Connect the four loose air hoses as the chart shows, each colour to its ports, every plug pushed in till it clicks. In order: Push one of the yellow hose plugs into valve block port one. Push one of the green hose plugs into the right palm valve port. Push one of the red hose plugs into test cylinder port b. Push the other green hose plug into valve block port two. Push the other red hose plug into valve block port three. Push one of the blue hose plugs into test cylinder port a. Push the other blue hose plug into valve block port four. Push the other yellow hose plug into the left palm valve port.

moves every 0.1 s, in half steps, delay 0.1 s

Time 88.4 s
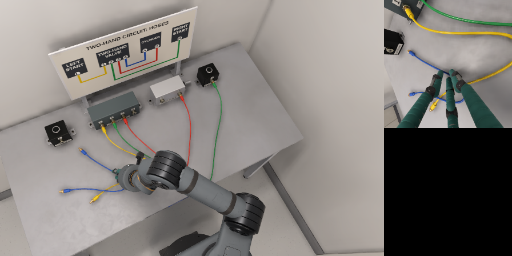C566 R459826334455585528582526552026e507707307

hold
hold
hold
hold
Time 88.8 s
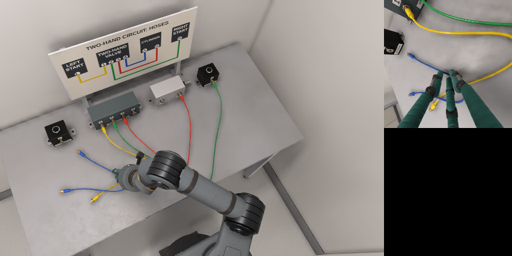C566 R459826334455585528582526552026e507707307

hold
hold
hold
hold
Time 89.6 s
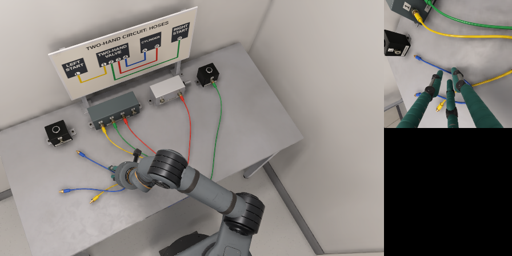C566 R454821337453583530581528551028e508705307

R415482542513502519500
R415496542514502521500
R425504539513500519500
R436506535510500516500
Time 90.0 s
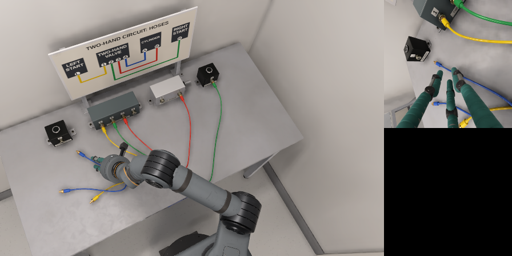C566 R436818346443573537578534553028e503710309

R446508527507502513500
R459510521505502509500
R469508515504500505500
R480504509
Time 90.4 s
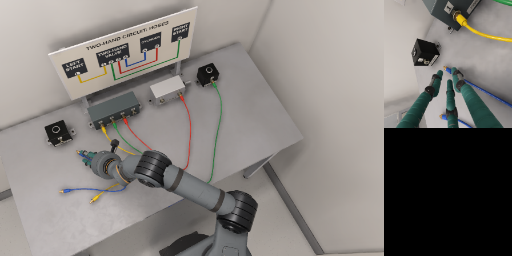C566 R426820352438567541575537554028e498718311

R491502505
hold
R500500500501500502500
hold
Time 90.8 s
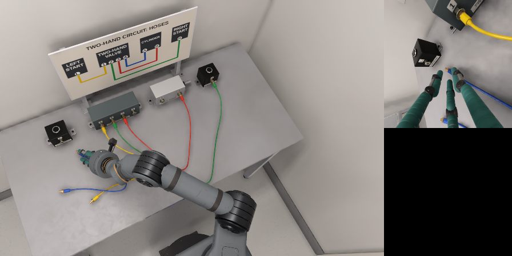C566 R424820353437566541575537555028e496720312

hold
R491506505503498503500
R484514510505496507500
R482516510505496507500
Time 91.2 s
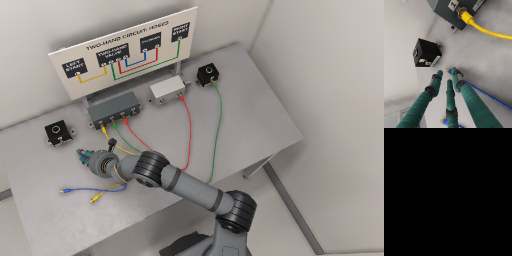C566 R422821354435564542574538556028e496722312

R486516509
R487514507501498502500
R491510503
R497506503
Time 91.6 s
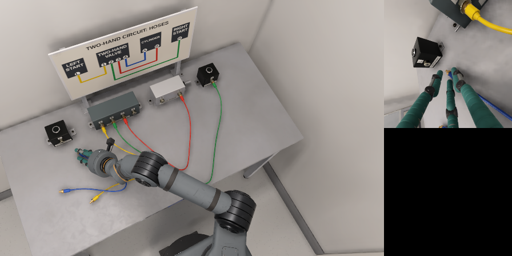C566 R419825355433562541572539558028e495727313

hold
hold
R501504502500500500472
hold
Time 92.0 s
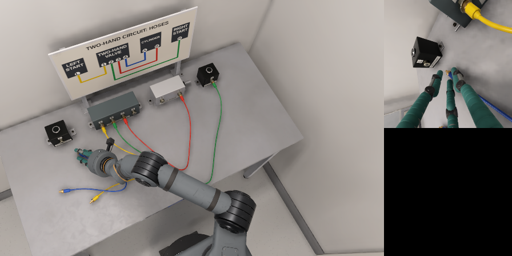C566 R419825355433562541571539558028e495728314

hold
R499504503
hold
hold
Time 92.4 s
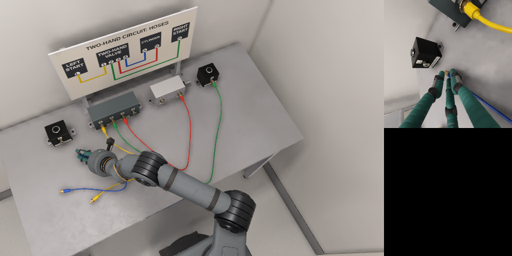C566 R419825356433562541571539558017e495729314

hold
hold
R506474500500502500500
R514444504
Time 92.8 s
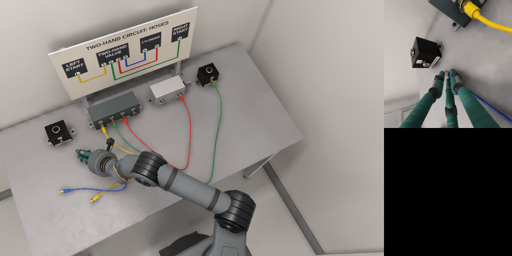C566 R419825356433562541572539558017e495729314

R527422512500506500500
R542416517500510500500e544424491
R560422528500512500500
R574432536500512500500
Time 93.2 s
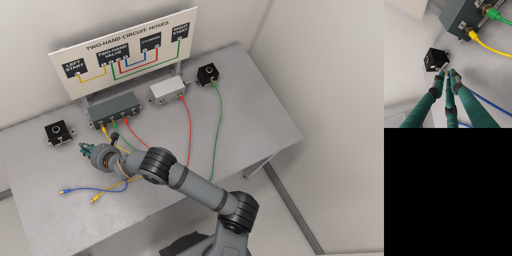C566 R427808358435561545575539554017e501715312

R585450542499514498500
R592468546499516498500
R596482549500516500500
R596492549500516500500
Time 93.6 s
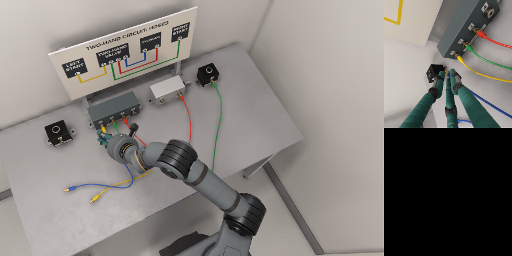C566 R446798367441562552580539546017e514703314

R598496550497516499500
R598496550499516498500e557492518
R599498548500516500500e558494516
R597498547500516500500e551492518
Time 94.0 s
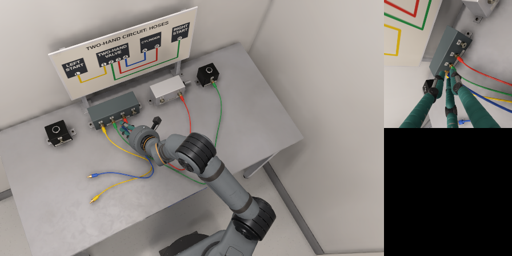C566 R468797378448562558585539535017e526700317

R596500549499516498500e553492518
R594500550497516499500e557494516
R594502550500514500500e552502522
R593508554500514500500e550508527
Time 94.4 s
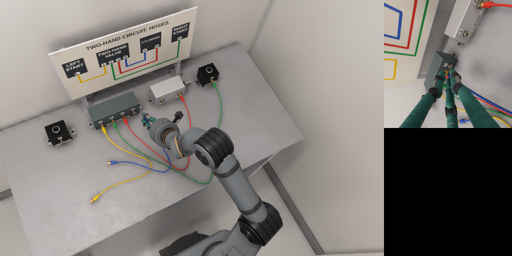C566 R489797389455563564589539525017e538698321

R584524558500514500500
R572538560500514500500
R550548557500510500500
R528552550500508500500
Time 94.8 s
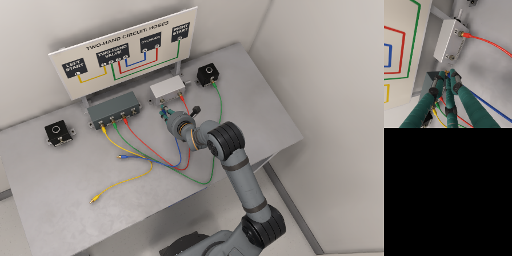C566 R507804401461563568591539516017e548703329

R511550537500506500500
R498544526
R493532517501502497500
R496522512
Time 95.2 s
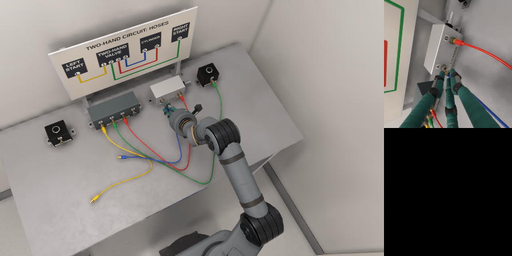C566 R509814409464563569591539513017e548713336

R498510505500500500500
hold
hold
hold
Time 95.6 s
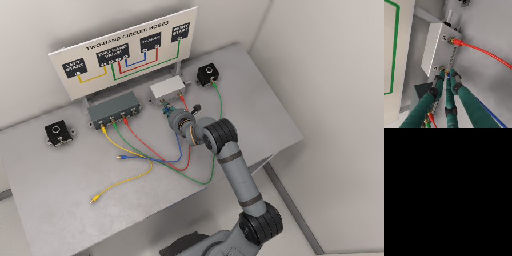C566 R508816410464563569591538513017e547716337

hold
hold
hold
hold
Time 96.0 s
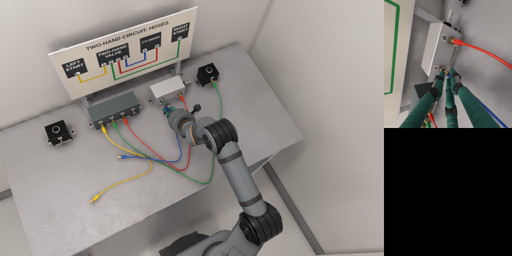C566 R508816410464563569591538513017e547716337

R496500506
R493500511
R493500511
R494500508
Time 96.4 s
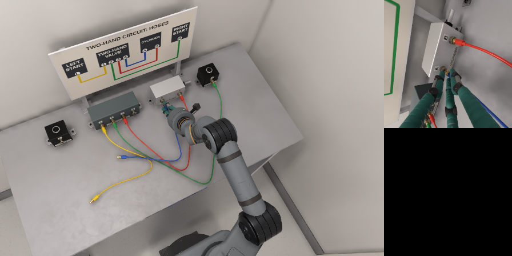C566 R508816411464563569591538513017e546717338

R494498508
R493498511
R491498516
R486496522503498501500
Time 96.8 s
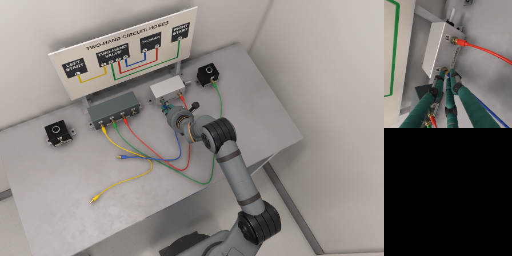C566 R507816413464564568592538512017e546717339

R483494525505498502500
R480490528508498504500
R478490529
hold
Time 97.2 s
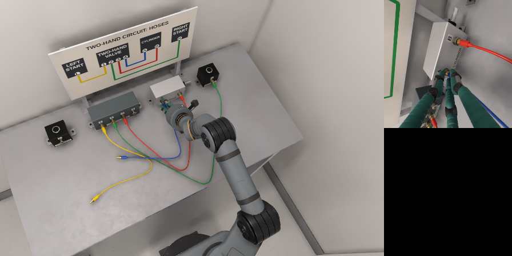C566 R506816415464564568592538513017e545718340

R488494515505500502500
R496498506503500501500
R502500499
R504502494500500500500
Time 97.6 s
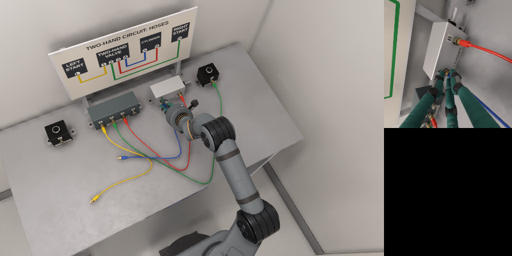C566 R506816415464564568592538512017e545717340

R506502492
hold
hold
R506502492497500499511
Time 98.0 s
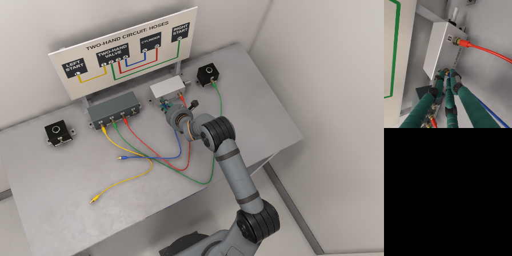C566 R506816415464563568591538513017e545717339

hold
hold
R502500499500500500500
hold
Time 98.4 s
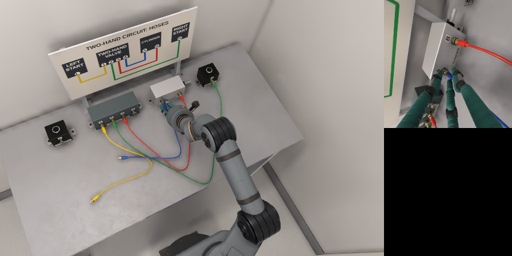C566 R507816414464564568592538513028e546717339

R498500501
hold
hold
hold
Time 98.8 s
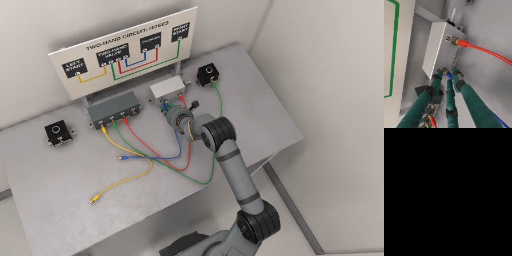C566 R506816414464564568592538513028e546717339

hold
R504478486500496500496
R505456466500492500500
R496448446497480499500
R482452430497470499500
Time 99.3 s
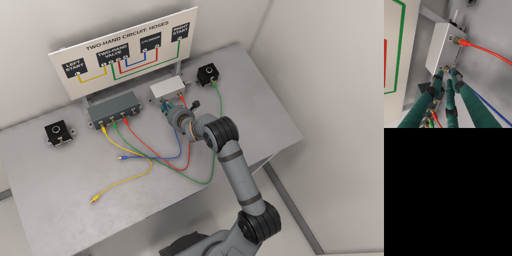C566 R507812410462564567591538515024e547712337

R470464426497464499500
R460476427496462499500
R456488429496462499500
R455496431497460497500
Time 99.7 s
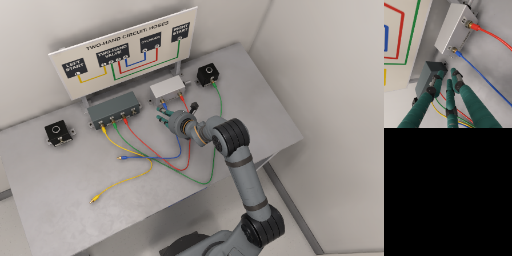C566 R501803395448566555586537536024e551702331

R454500434497460497500
R453502438497462499500
R453504438497462499500
R454504440497462497500
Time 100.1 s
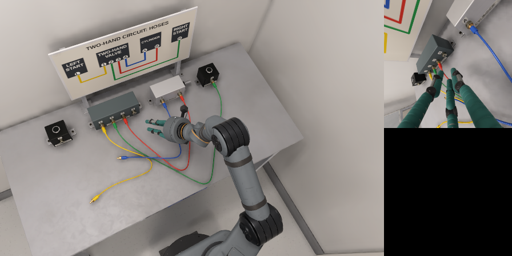C566 R491802381436568537573536559024e550700331

R453508438497462497500
R451512439497462499500
R447518438497462499500
R445524441499464496500
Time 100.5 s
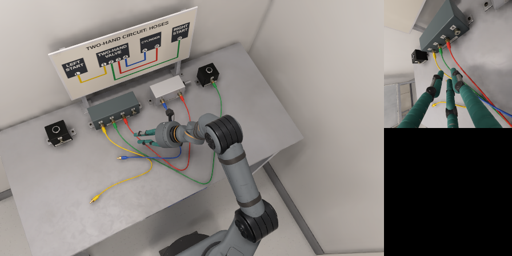C566 R480804367430569517554535576024e545700333

R447532446499466498500
R453538457499472498500
R465540472499480498500
R473536484500486500500
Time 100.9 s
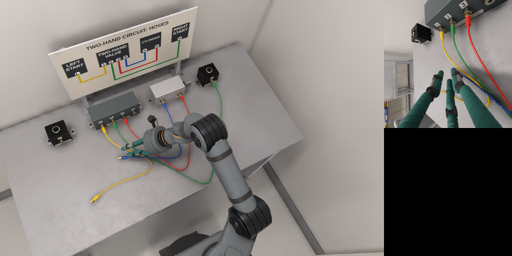C566 R468811356430571499534535587024e535706336

R482528491500492500500
R490520497
R496510499
hold
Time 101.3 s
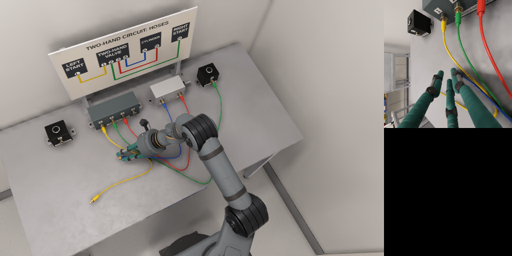C566 R464818354430571494528535589024e530712338

hold
hold
R500512500
R498524501
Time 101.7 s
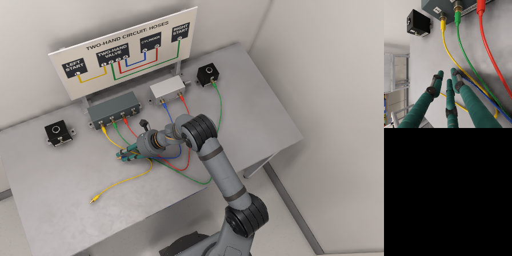C566 R464818354430571494528535589024e530712338

R496528501501500502500
R499526503
R502520499
R500514500
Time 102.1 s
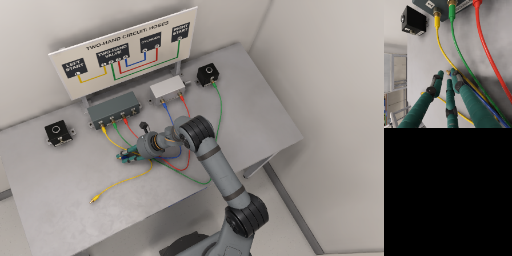C566 R463824354430571494528535589024e529718339

hold
hold
hold
R500502500500500500476
hold
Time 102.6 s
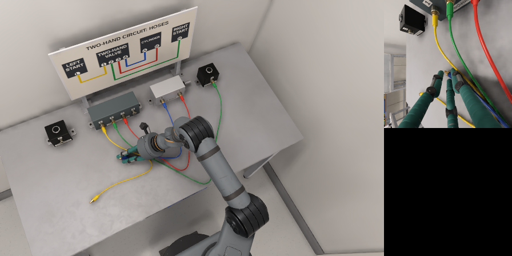C566 R463825354430571494528535589024e529719339

hold
hold
hold
hold
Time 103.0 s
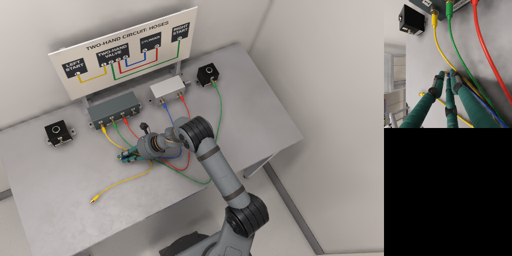C566 R464826354430571494528535589018e529719339

hold
hold
R503476508499508498500
R505452513497518499500
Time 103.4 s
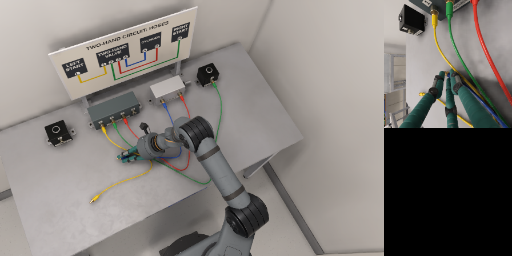C566 R463826354430571494528535589017e529719340

R508444518496526499500
R510448522494532500500
R514454527493536498500
R517460530495536498500
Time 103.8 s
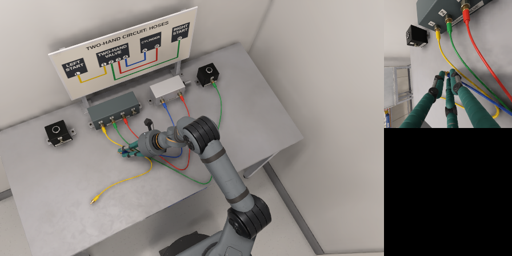C566 R465814358430571505544538582017e531709335

R518468532496534499500
R519474536494536502500
R521482537494536502500
R524488538494536502500e516490480
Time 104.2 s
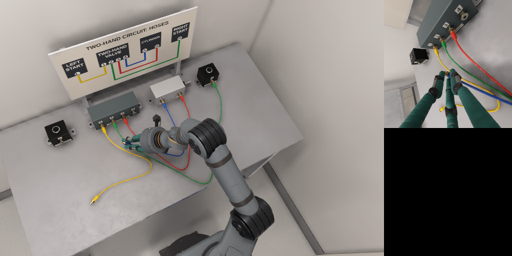C566 R469808364433572519562540567017e534701329

R525492540496536501500
R525494540496536501500
R521500541494534502500
R520506546494536502500
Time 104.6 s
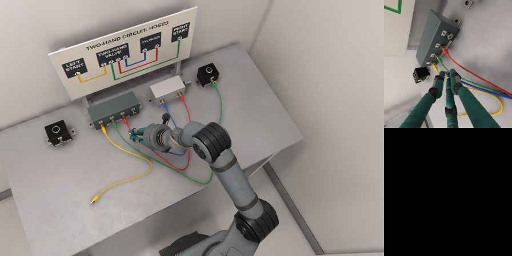C566 R474805372439572534577544546017e537700326

R516510547497536503500
R512514547497536503500
R508524548497536503500
R502530548499536503500
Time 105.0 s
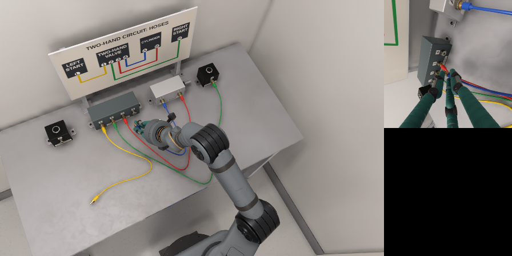C566 R479807383449572547586548518017e535703326

R498532543499530503500
R493530534498524501500
R493524523
R495516515502504499500
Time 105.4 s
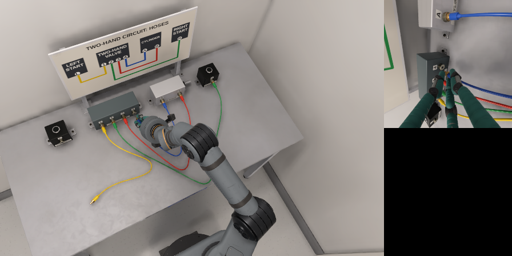C566 R479813392458572555586550499017e529710329

R496508508
hold
hold
hold
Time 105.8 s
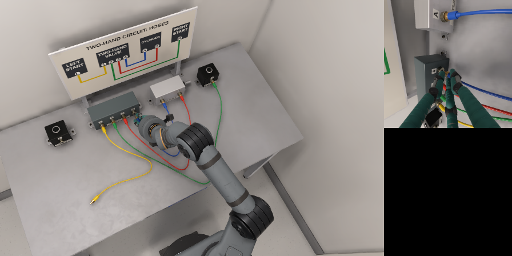C566 R478816395461572557586550496017e527712330

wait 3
R496500506
R493500511502502499500
R494502513
R495502510
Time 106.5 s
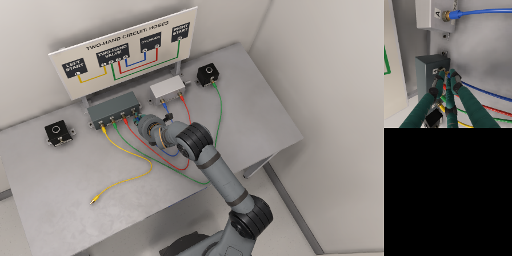C566 R477816396461572557586550496017e526713331

R495498510501500502500
R495498510503500501500
R491496518
R488494521505502502500
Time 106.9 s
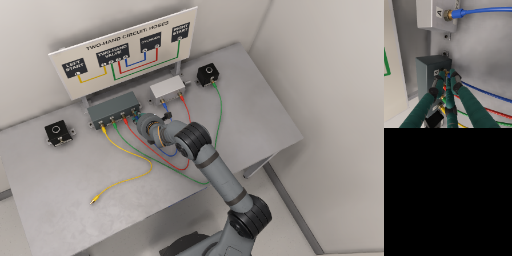C566 R476816397461572558586550496017e525714332

R488492525
R485490531508500504500
R485490531
R488494525
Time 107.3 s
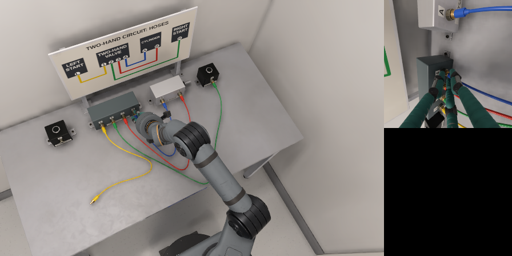C566 R475816399461571558586550496017e525714333

R493494515505502502500
R498498507503502501500
R502500499501500502500
R506502494498500501500
